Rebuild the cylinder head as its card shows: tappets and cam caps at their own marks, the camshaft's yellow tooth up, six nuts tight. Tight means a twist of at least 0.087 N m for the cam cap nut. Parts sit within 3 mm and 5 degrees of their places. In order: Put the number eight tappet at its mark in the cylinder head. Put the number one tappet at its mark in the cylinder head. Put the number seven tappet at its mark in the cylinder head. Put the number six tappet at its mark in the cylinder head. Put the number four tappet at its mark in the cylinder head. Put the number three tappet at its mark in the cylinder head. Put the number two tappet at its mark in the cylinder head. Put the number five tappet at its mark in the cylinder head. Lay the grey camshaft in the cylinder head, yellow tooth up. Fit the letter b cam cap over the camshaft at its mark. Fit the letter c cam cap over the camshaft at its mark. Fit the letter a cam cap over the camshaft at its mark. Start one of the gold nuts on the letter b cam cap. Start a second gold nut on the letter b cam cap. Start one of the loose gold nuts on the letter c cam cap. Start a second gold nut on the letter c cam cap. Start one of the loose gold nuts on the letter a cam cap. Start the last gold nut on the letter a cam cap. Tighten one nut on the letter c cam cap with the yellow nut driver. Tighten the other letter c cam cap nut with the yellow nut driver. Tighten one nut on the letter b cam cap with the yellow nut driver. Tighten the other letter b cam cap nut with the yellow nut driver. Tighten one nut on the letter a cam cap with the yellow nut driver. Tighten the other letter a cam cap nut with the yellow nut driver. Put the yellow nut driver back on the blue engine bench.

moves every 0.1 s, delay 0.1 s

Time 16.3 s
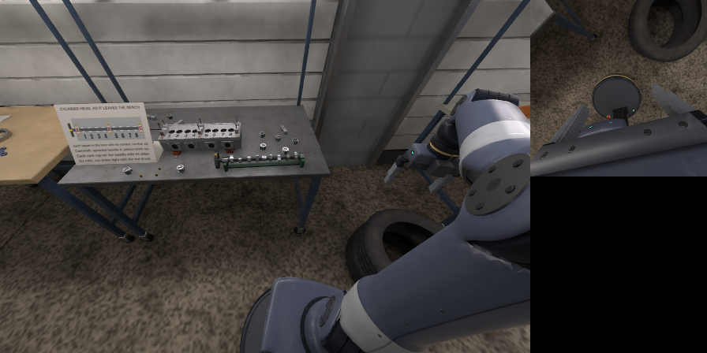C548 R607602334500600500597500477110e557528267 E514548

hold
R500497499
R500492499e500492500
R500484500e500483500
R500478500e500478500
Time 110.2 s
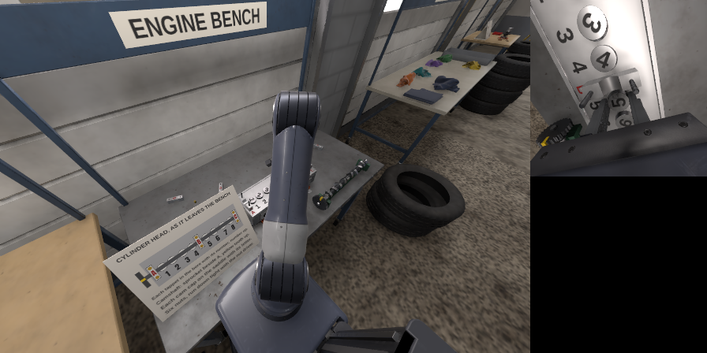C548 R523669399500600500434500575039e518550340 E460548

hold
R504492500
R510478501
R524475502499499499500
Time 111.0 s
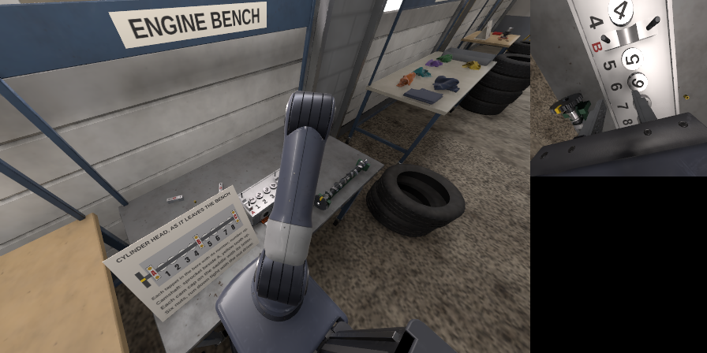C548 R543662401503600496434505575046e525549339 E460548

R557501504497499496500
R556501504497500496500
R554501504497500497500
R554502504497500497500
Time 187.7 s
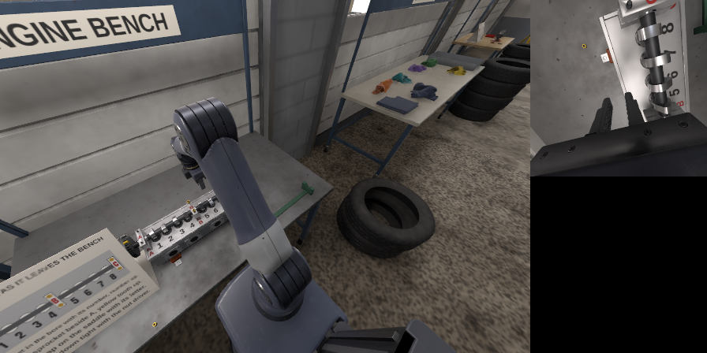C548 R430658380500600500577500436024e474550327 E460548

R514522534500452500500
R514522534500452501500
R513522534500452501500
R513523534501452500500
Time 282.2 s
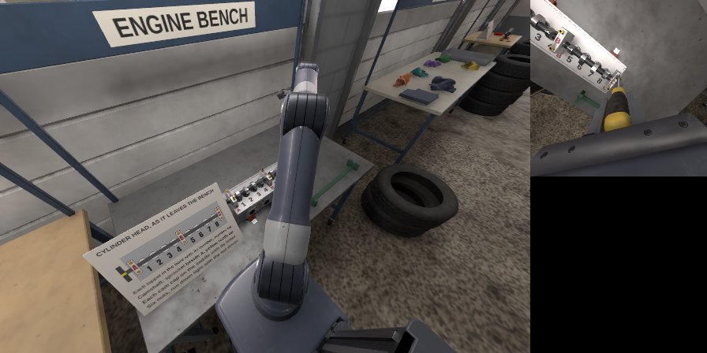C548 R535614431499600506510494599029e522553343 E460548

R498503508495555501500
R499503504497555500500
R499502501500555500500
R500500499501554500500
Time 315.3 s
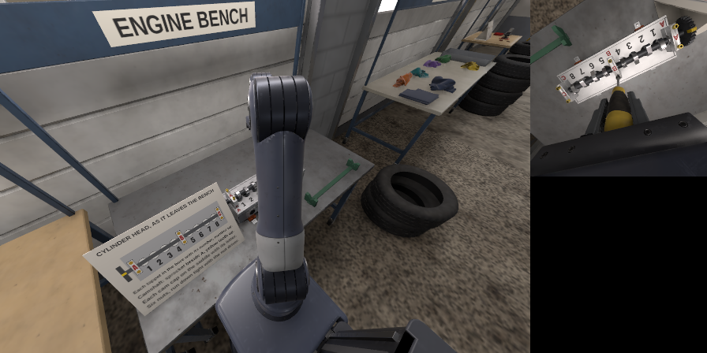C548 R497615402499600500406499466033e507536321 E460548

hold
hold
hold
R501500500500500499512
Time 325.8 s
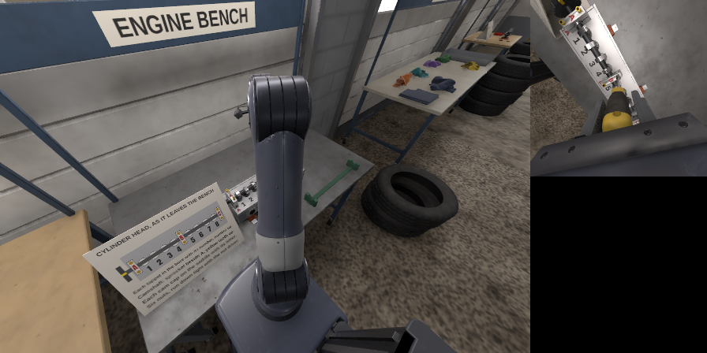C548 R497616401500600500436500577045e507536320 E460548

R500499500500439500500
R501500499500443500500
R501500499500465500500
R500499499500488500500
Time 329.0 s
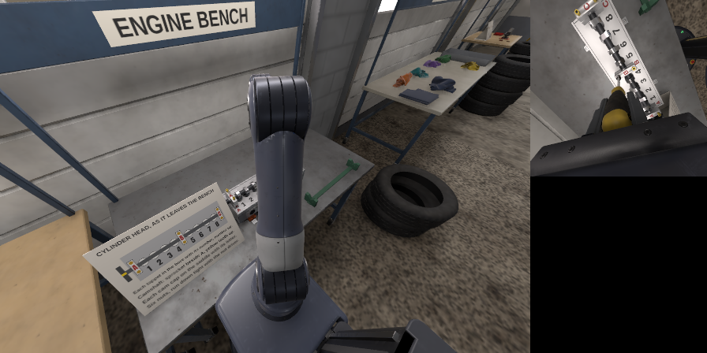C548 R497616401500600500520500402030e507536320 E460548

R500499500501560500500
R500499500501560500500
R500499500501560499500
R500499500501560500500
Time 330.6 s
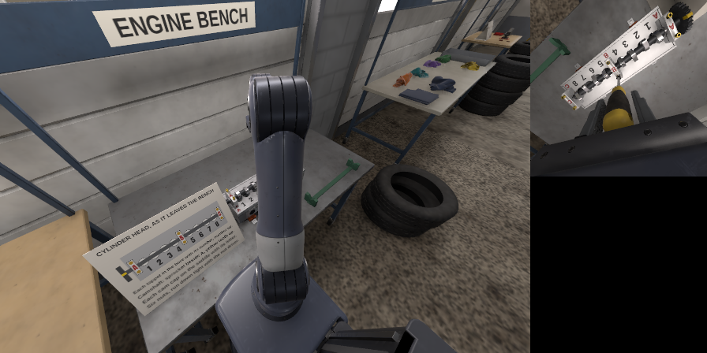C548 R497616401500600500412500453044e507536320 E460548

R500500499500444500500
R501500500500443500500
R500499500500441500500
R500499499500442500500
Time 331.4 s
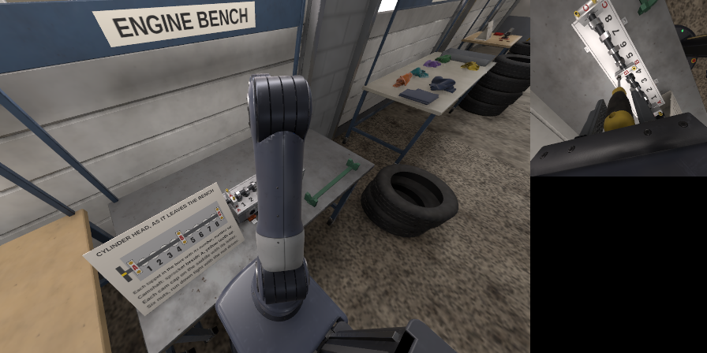C548 R497616402501600500560500420044e507536320 E460548

R500499499500442500500
R500499499499443500500
R501499500499442500500
R500500500500441500500
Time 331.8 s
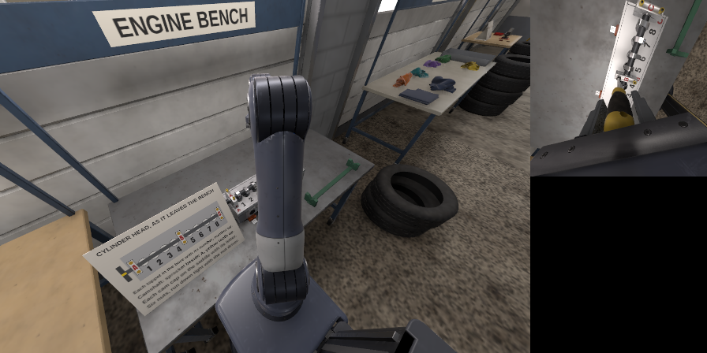C548 R497616402500600500600500495044e507536320 E460548

R500500499500443500500
R500500499500442500500
R501499499500442500500
R501499499500442500500
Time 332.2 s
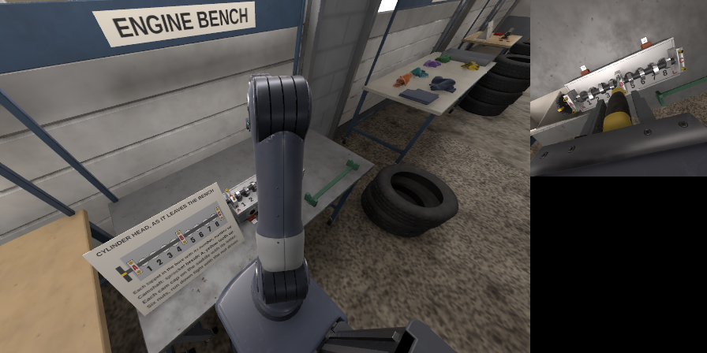C548 R497616401500600500569500573044e507536320 E460548

R500500499500442500500
R500500500500442500500
R500500500500442500500
R500499499500442500500
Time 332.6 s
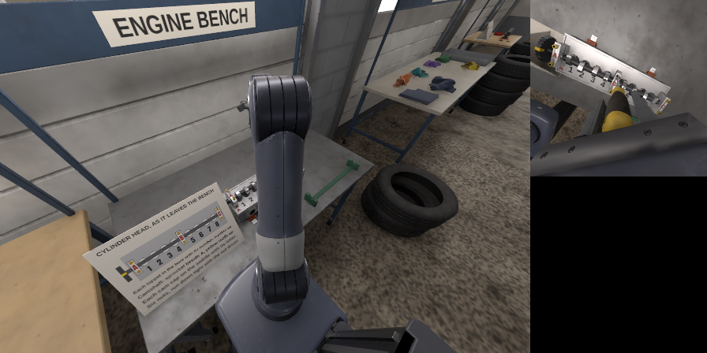C548 R497616402500600500489500599044e507536320 E460548

R500499499500443500500
R500499499500445500500
R501500500500465500500
hold
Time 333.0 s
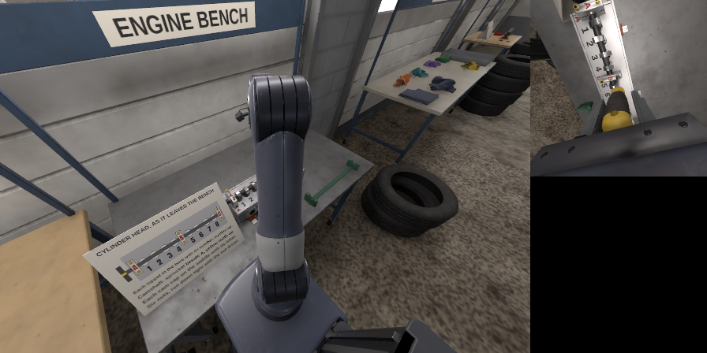C548 R497616402500600500426500567044e507536320 E460548

hold
R500499499500500500500
hold
R500499499500500500460
R500500499500500500460
R500500499500500500460
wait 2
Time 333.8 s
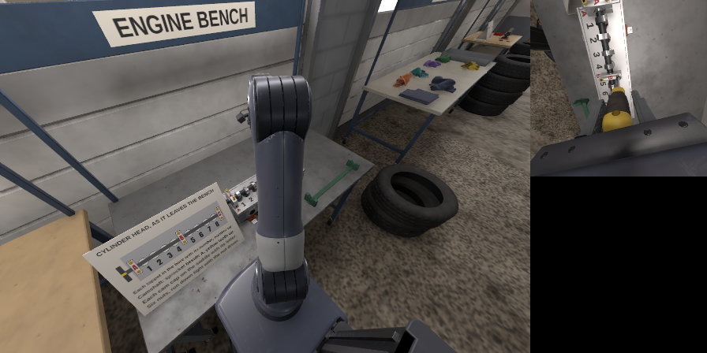C548 R497616401500600500425500566044e507536320 E460548

hold
R500499500500500500461
hold
R501499500500504500500
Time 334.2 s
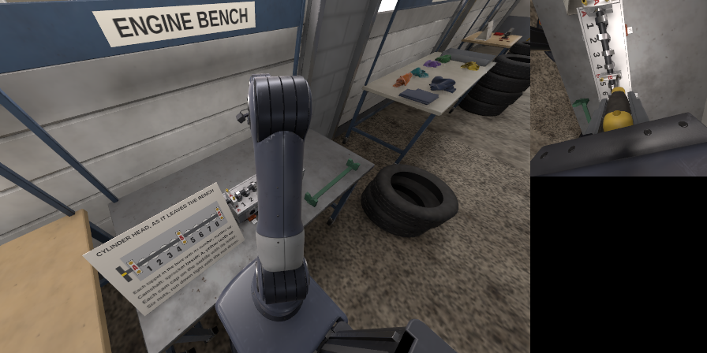C548 R497616402500600499425500566033e507536321 E460548

R501499499501525500500
R501499499501546500500
R500499500501556499500
R500499500500559499500
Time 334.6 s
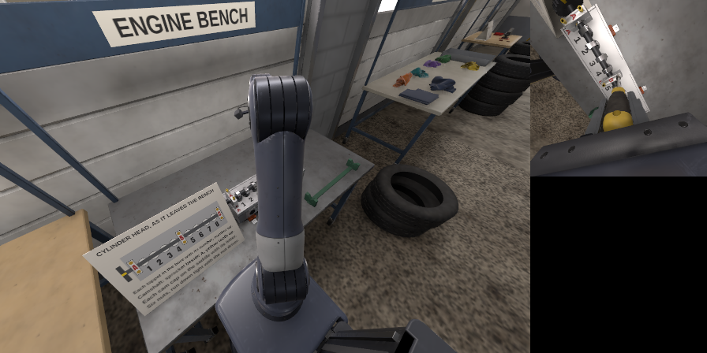C548 R497616401500600500473500596033e507536320 E460548

R500499500500558500500
R501499500501558500500
R501499500501558500500
R500499500501558500500
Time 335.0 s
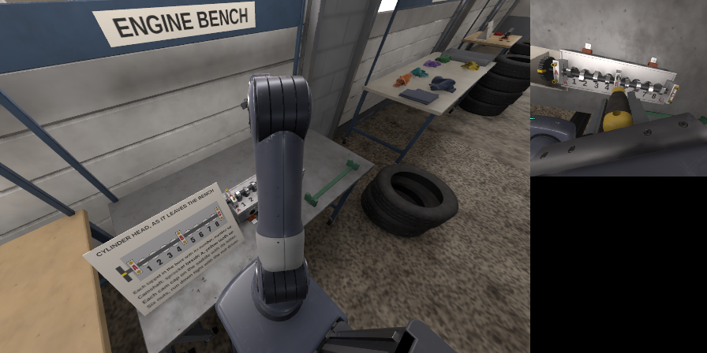C548 R497616401500600499556500583033e507536321 E460548

R500499500501558500500
R500499500501558500500
R500499500501559500500
R500499500501558500500
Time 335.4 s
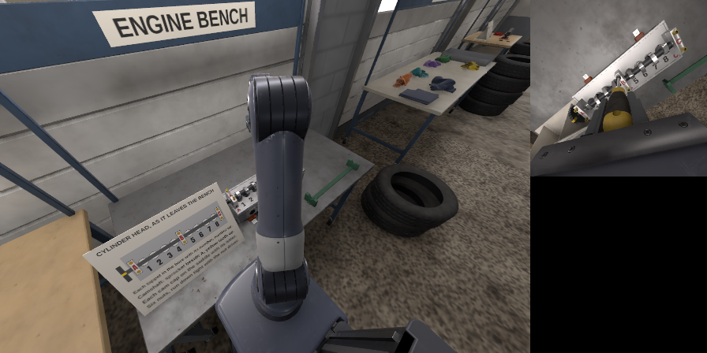C548 R497616401500600499599500511033e507536321 E460548

R501499500501559500500
R501499500501560500500
R501499500501559499500
R500499500501559499500
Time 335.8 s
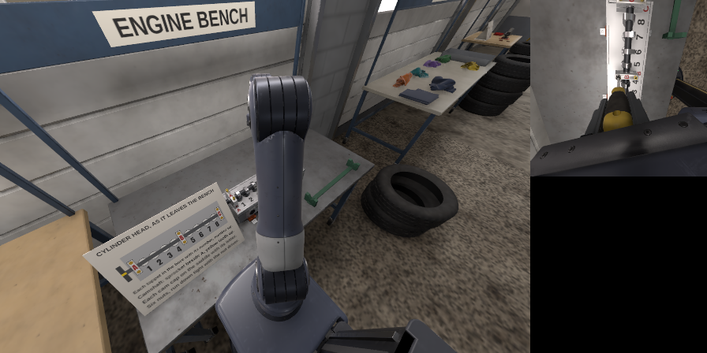C548 R497616401500600499572499430033e507536321 E460548

R500499500501558499500
R501499499501558499500
R501499499501559500500
R501499500501557500500
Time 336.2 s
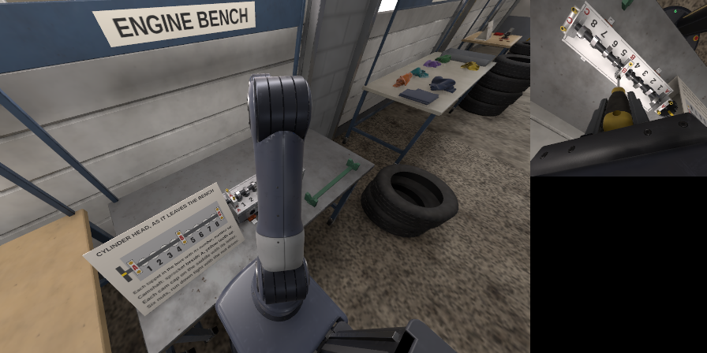C548 R497616401500600499505499400033e507536321 E460548

R500499500501544499500
R500499500501527499500
R501499500501514500500
hold
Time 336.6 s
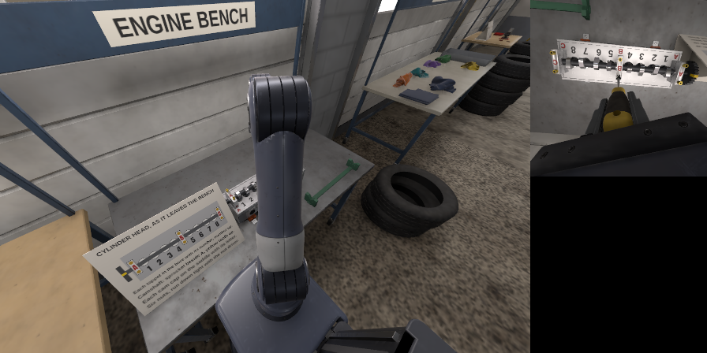C548 R497616401500600500451500413033e507536320 E460548

hold
R501499500500494500500
R501499500500488500500
R500496500501491499500
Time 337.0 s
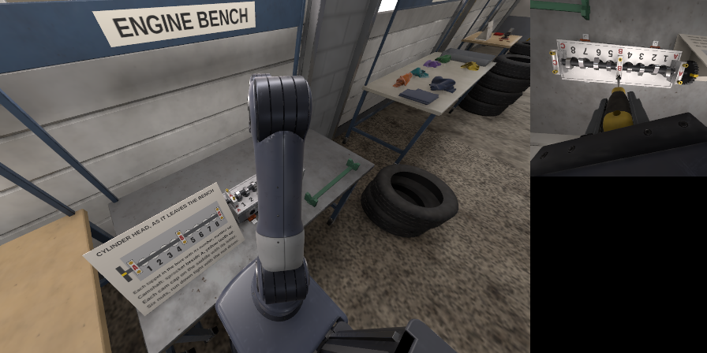C548 R497616402500600499455499411033e507536321 E460548

R500492499
R501489499
R501489499501497500500
R501490498500485500500
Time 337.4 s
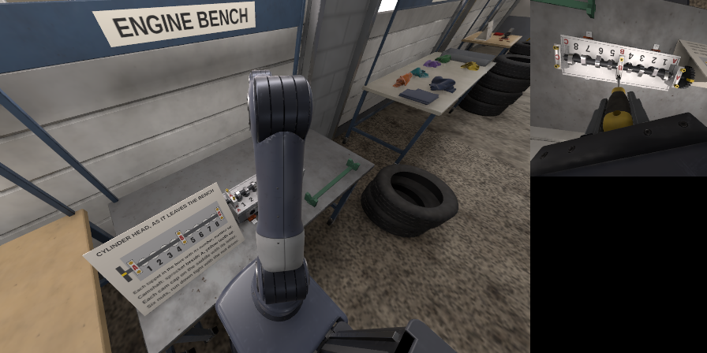C548 R497612401500600500462500408033e507535319 E460548

R501491495500471501500
R502493493500458502500
R502496492499449502500
R502498491499445502500
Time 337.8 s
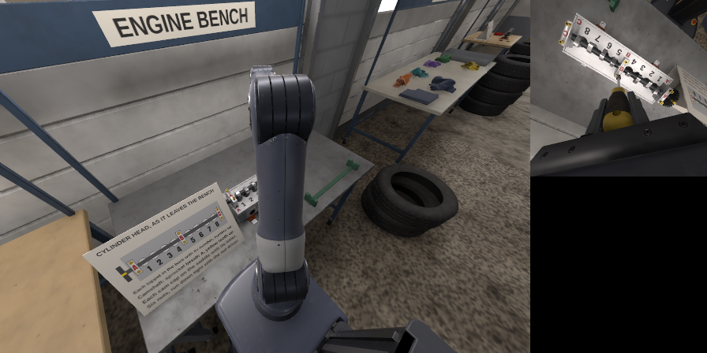C548 R498610399498600499518500402033e508534317 E460548

R503498491499444502500
R504498491498444501500
R503498491498444501500
R503498491498443501500
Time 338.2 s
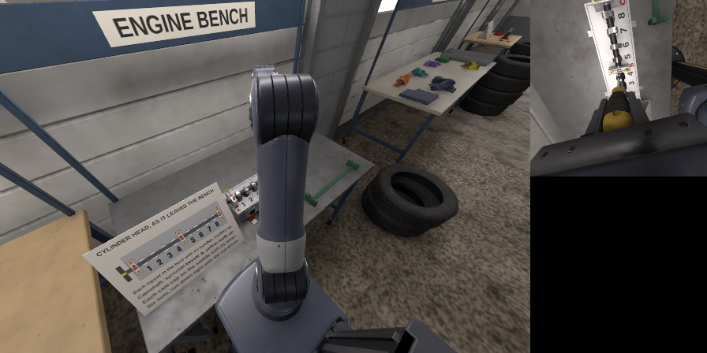C548 R499609396498600495585499448033e508534316 E460548

R504498491498444500500
R504498491498444499500
R503498492498444499500
R503498492498444499500
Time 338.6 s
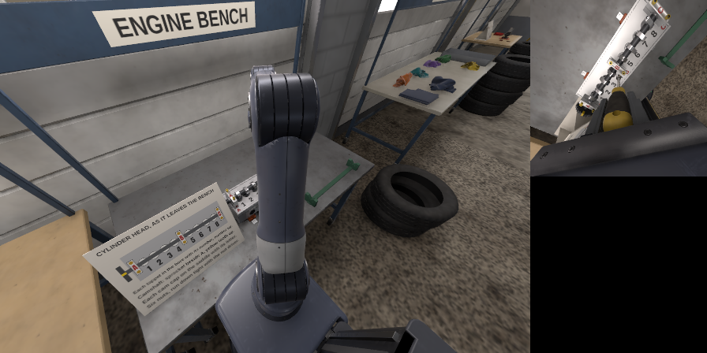C548 R500609392504600493596498528033e508533314 E460548

R504498492498445499500
R504498492498445499500
R504498493499443498500
R504498493499444498500
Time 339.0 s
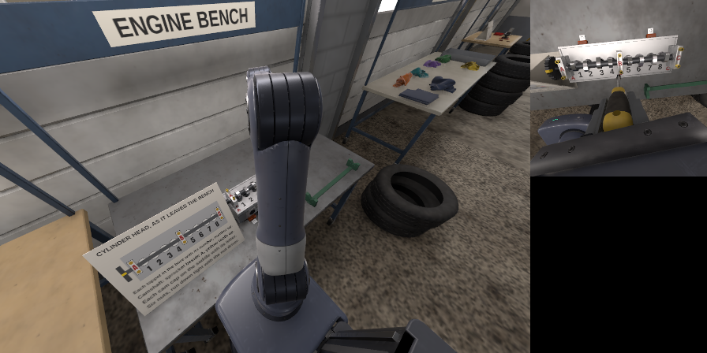C548 R502608389511599497543498590033e508531309 E460548

R503497493499445498500
R503497494500444498500
R502498494501445498500
R502498493501444499500
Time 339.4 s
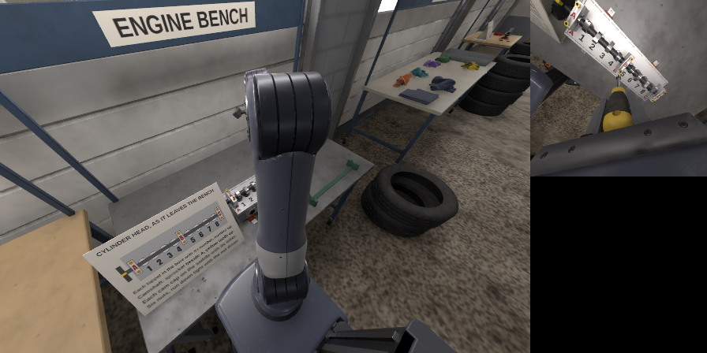C548 R503608387512599505472498596033e508529304 E460548

R502499494501447499500
R501507495501458499500
R501515497501473499500
R500512499500486500500
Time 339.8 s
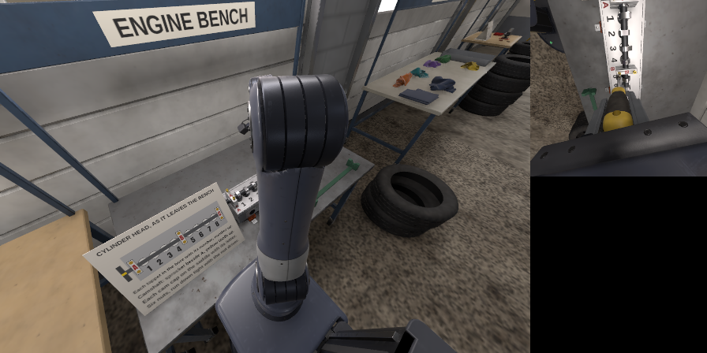C548 R504610385507599514418498556033e509528296 E460548

R500504499500496500500
hold
hold
hold
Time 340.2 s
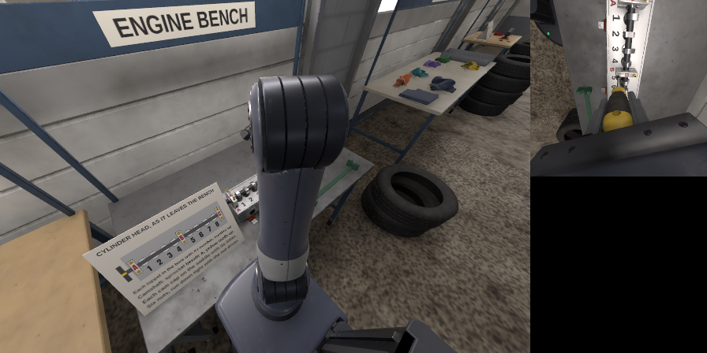C548 R504612384506599515414498550033e510527296 E460548

R500500500500504501500
R500501501500512502500
R500501501501514502500
R500501500501508502500
R500501499500502501500
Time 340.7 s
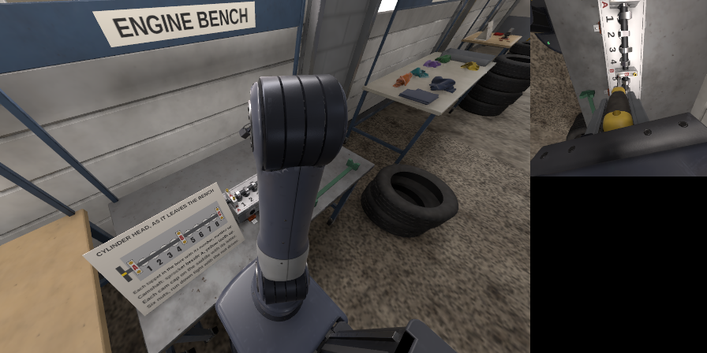C548 R503612385506599515422495562033e510528296 E460548

hold
R500501500
R500501500
R500501500
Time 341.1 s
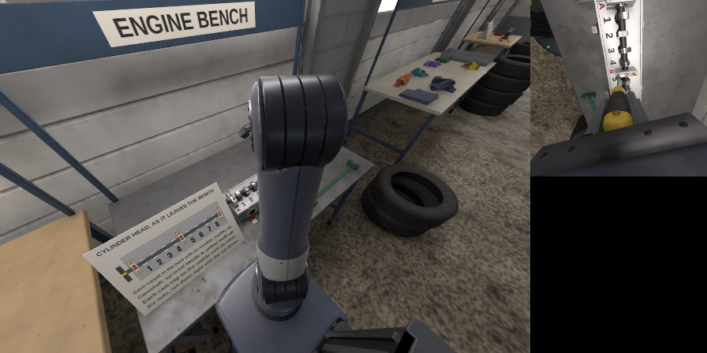C548 R503613385505599514422495563033e510528297 E460548

R500499500
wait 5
R501500501
R502500502
hold
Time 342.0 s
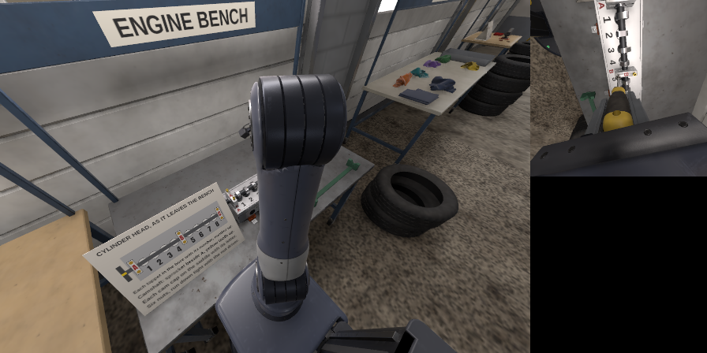C548 R504613385505599514422495563033e510528297 E460548

R501500502501501500500
R500500501501507501500
R500500500501510501500
R500500500500494499500
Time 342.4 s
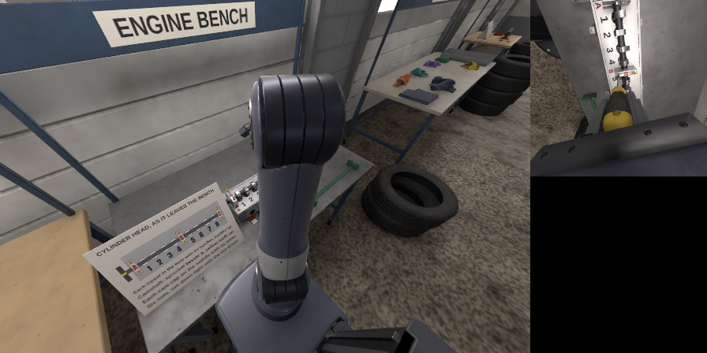C548 R504613386505599514428494569033e510528298 E460548

R501500500500480497500
R501500500501498500500
R501500500502522503500
R500500500502522503500
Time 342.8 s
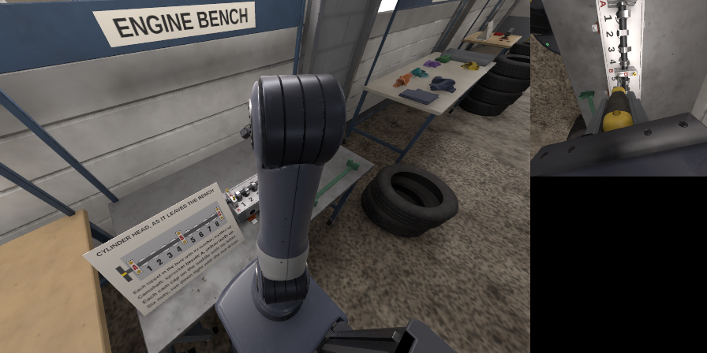C548 R504614386505599514428494569033e510528298 E460548

hold
hold
hold
R502499503499523504500
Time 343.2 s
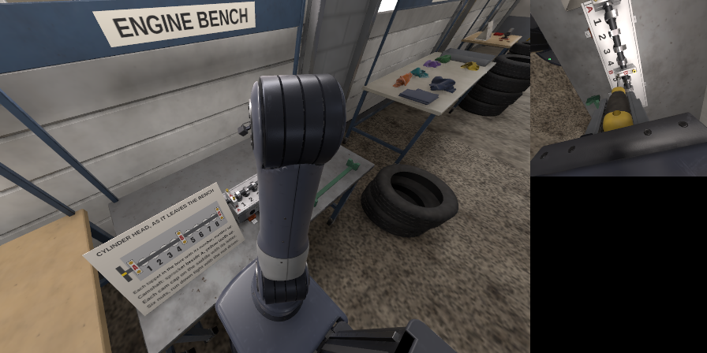C548 R504614385505599514434493575033e510528298 E460548

R503499506498547507500
R504500508496556508500
R505502509495556507500
R504503509495556505500
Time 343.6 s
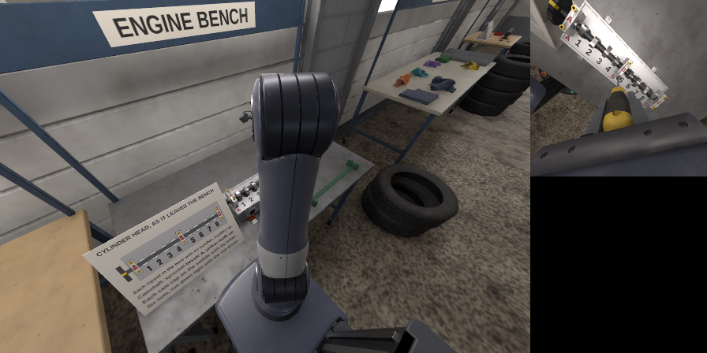C548 R505613388502600507494493600033e510529303 E460548

R503503507495556504500
R502502504498557502500
R501502500500557500500
R500501499500557500500
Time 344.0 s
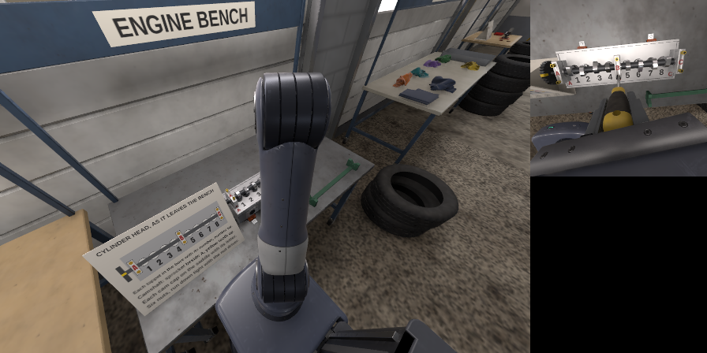C548 R506615391500600500578500563033e510531310 E460548

R500501500500556500500
R499500500500557500500
R499500500500558500500
R500500500500556500500
